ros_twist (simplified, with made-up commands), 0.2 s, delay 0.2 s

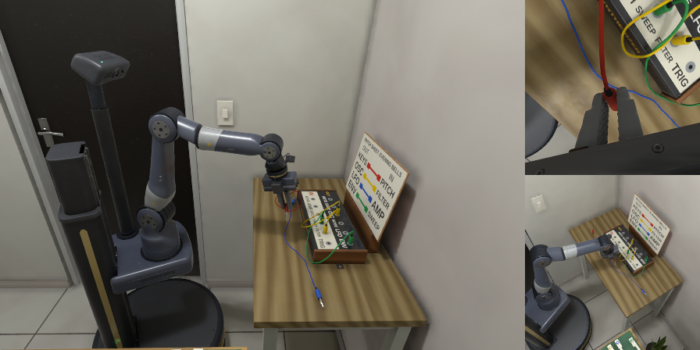R 468 -268 151, 27 -9 -96, 68 -68 26, 12. Base. Camera 19 -983 696, 39 80 -46, 90 -43 3

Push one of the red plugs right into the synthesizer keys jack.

twist: {linear: {x: 0.196, y: 0.085, z: 0.026}, angular: {x: 0.69, y: -0.77, z: -0.60}}
gripper: {position: 0.000}
cmd_vel: {linear: {x: 0.000, y: 0.000}, angular: {z: 0.00}}
